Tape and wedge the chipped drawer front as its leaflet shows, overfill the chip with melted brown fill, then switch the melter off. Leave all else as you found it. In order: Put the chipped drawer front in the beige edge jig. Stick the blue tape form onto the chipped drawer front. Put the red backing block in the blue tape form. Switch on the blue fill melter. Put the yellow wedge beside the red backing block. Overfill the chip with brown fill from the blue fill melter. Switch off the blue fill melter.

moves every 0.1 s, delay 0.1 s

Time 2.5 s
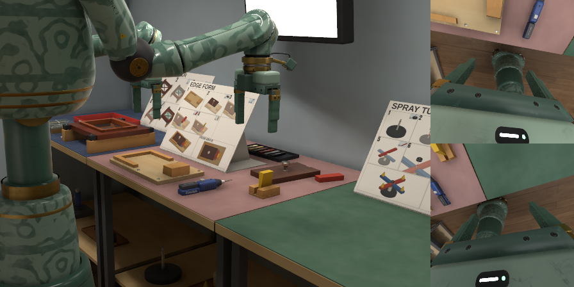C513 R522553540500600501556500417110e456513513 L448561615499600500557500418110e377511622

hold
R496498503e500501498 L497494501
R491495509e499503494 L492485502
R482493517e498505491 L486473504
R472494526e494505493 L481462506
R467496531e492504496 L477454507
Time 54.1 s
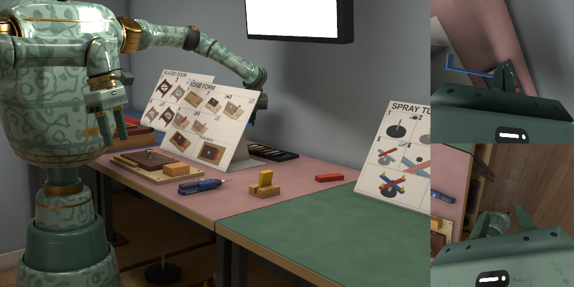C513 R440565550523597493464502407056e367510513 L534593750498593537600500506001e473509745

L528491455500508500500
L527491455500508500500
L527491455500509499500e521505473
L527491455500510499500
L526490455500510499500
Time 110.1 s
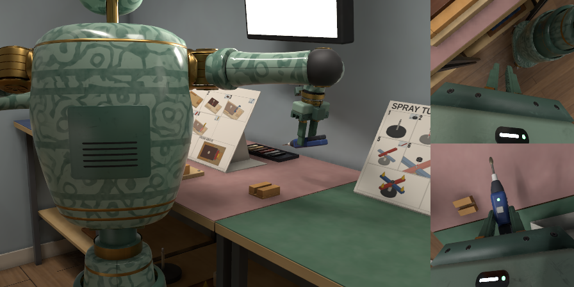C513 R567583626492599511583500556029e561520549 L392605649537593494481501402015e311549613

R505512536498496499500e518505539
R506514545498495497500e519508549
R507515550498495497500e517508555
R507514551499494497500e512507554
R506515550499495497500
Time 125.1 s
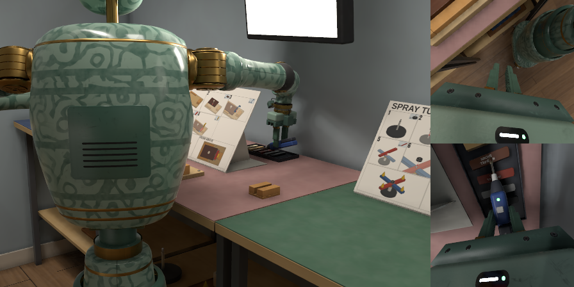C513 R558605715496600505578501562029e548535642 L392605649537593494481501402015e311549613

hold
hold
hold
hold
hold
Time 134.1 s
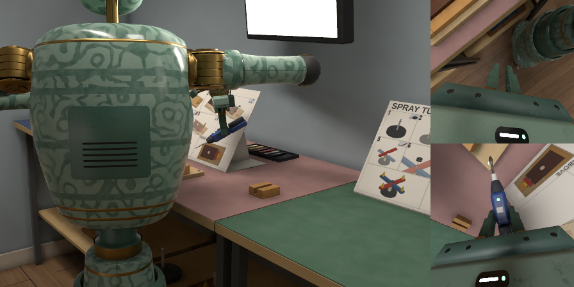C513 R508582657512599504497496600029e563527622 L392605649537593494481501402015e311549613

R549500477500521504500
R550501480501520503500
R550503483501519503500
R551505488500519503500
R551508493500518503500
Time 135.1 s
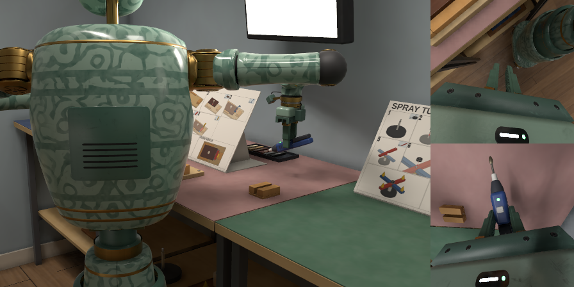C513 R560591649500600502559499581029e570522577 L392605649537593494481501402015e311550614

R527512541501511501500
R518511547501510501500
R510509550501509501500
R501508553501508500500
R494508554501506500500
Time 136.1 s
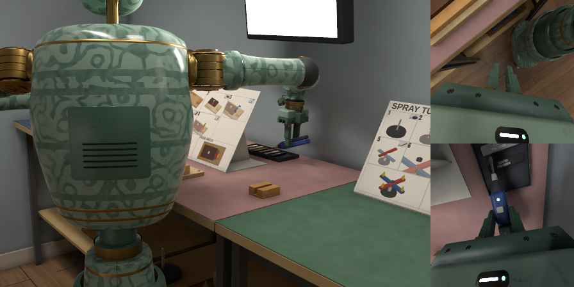C513 R566599698496600503578501563029e562529624 L392605649537593494481501402015e311550614

R483501540
R485507531
R487513521
R491514511
R495510505
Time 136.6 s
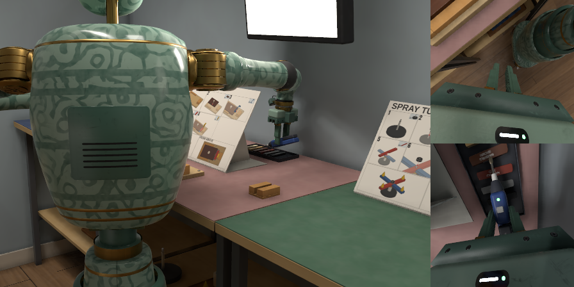C513 R559603714497600503578501562029e550533641 L392605649537593494481501402015e311550614

R498505502
R498501500
hold
hold
hold
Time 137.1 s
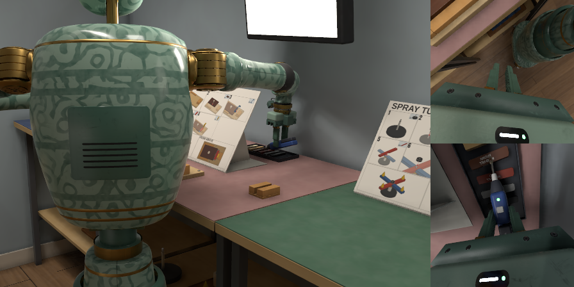C513 R558605715496600504578500562029e548535642 L392605649537593494481501402015e311550614

hold
hold
hold
hold
hold
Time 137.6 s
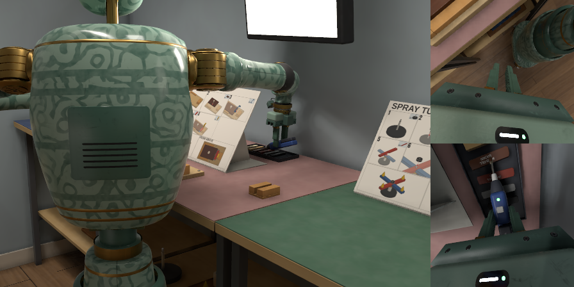C513 R558605715496600504578500562029e548535643 L392605649537593494481501402015e311550614

hold
hold
hold
hold
hold
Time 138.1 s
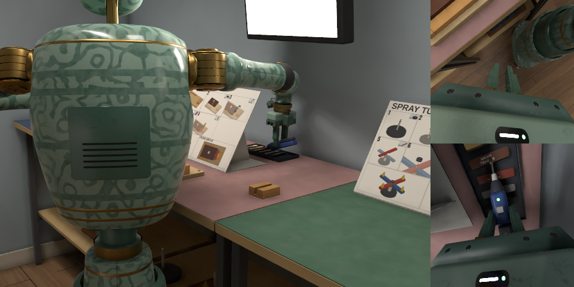C513 R558605715496600504578500562029e548535643 L392605649537593494481501402015e311550614

hold
hold
R500491499
R502482496
R506482484
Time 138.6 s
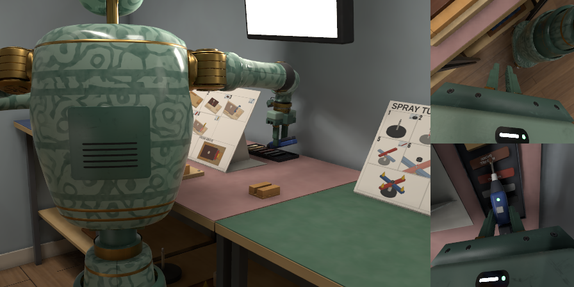C513 R558603715497600504578500562029e548535642 L392605649537593494481501402015e311550614

R511489470
R516496457
R518498450499499501500
R518497447499498501500
R516495447499497501500
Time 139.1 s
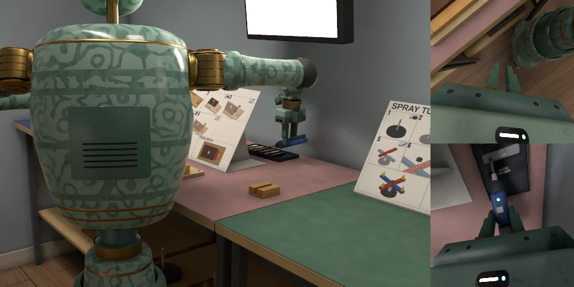C513 R565599696497600504578500563029e561530625 L392605649537593494481501402015e311550614

R513493446499496500500
R510492445499495500500
R503491446499494500500
R496489448499493499500
R487488450499491499500e503494452
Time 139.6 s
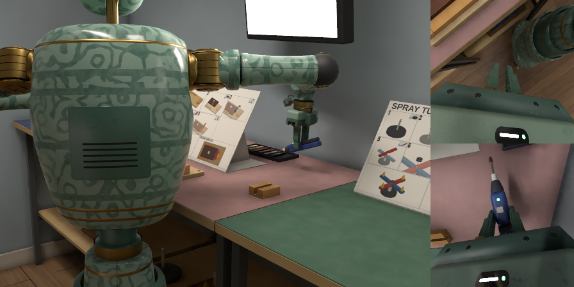C513 R570596669498600503572499569029e570525598 L392605649537593494481501402015e311550614

R479488453499489499500e500496454
R471487460499488499500e498496463
R465486467499487498500e497495472
R458485478498486498500e498495488
R452484487498485498500e500497501
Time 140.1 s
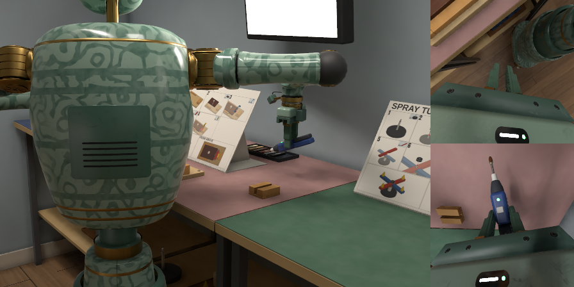C513 R559590649502600503558497581029e570522577 L392605649537593494481501402015e311549613

R449485495499484498500e501499516
R448488500499483497500e503501527
R448492507499482497500e502504542
R448494513499481497500
R448496517498480497500
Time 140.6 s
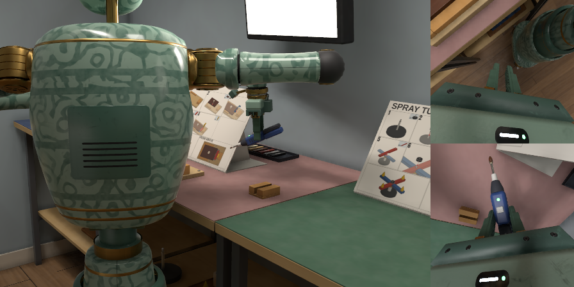C513 R531583647508600502529495596029e571522586 L392605649537593494481501402015e311549614

R450497519499480497500
R451498522499479497500
R452498525499478496500
R453498528500478496500e469507564
R454499528500478496500
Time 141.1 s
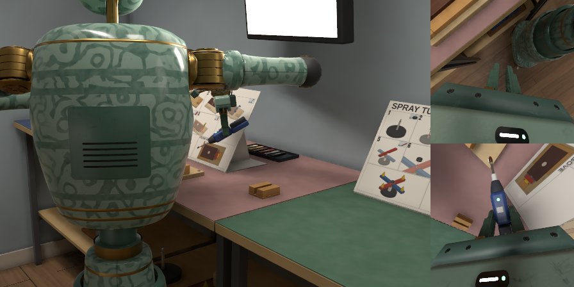C513 R505582659514599504491497600029e564528621 L392605649537593494481501402015e311549614

R456502526500479497500
R458507521500481497500
R462513516500483497500
R466517510500486498500
R474520503500492499500
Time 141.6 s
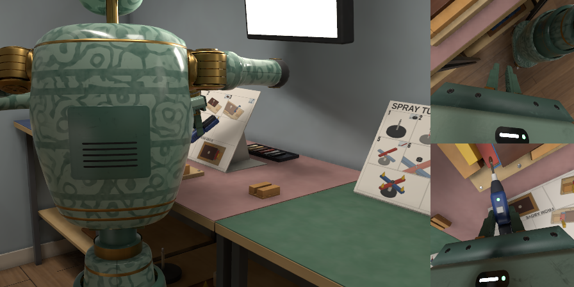C513 R484585670518598508459500591029e544532646 L392605649537593494481501402015e311549614

R483521497500497500500
R492517496
R498512497
R500506499
hold
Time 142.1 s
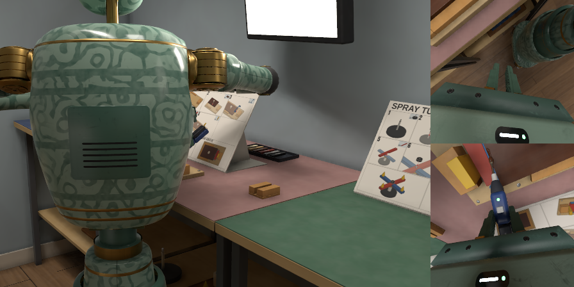C513 R476594670518598509453501588029e537538651 L392605649537593494481501402015e311549614

hold
R501500499501500499500
hold
hold
hold
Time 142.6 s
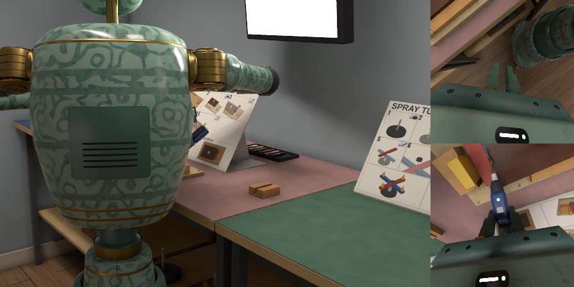C513 R476594670518598510453500588029e537539651 L392605649537593494481501402015e311549614

hold
hold
hold
hold
hold
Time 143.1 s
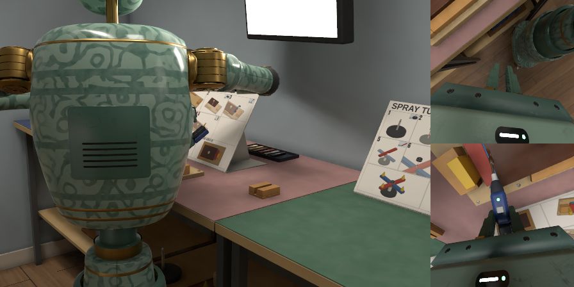C513 R476594670518598509453500588029e537539651 L392605649537593494481501402015e311549614

hold
hold
hold
hold
hold
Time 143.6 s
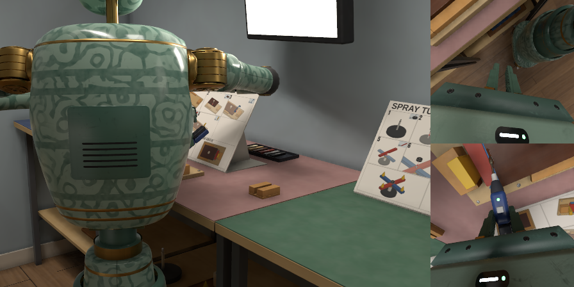C513 R476594670518598509453500588029e537539651 L392605649537593494481501402015e311549614

hold
hold
R501490500
R504481500500501499500
R514475498500505501500
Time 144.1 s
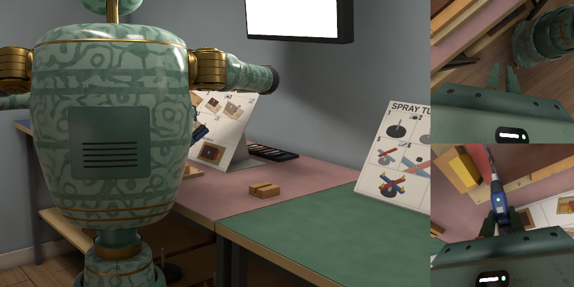C513 R476593670518598509453500588029e537538651 L392605649537593494481501402015e311549614

R527477495500509502500
R539480491501513502500
R546485486501517502500
R547491478500520503500
R546497473500522504500
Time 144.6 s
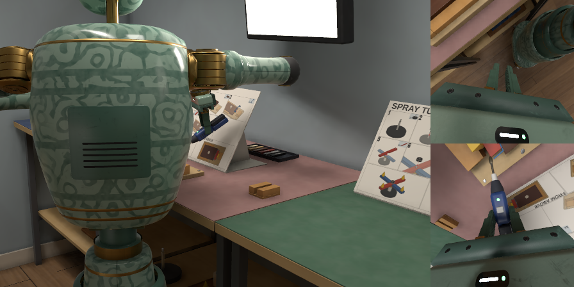C513 R494582666516598507473497596029e551530640 L392605649537593494481501402015e311549614

R547499471501522504500
R547500472501522504500
R548501474500522504500
R549501477500521503500
R550502480500520503500
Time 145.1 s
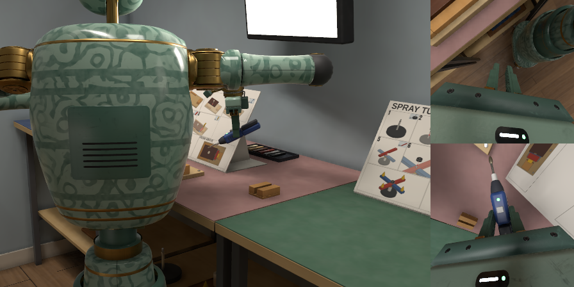C513 R519583652509600503513496599029e569526607 L392605649537593494481501402015e311549613

R550502484501519503500
R551505488501519503500
R551508493501518503500
R551512499500516503500e498500474
R550513505500515502500e499504488
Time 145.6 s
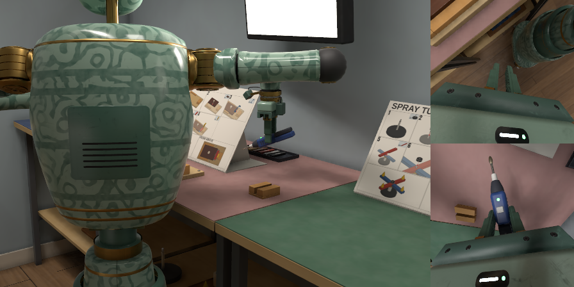C513 R545586645503600502545497589029e571520579 L392605649537593494481501402015e311549613

R545514514501514501500
R540514523501514501500
R534513533501513501500
R527511541501511501500
R519510547501510501500
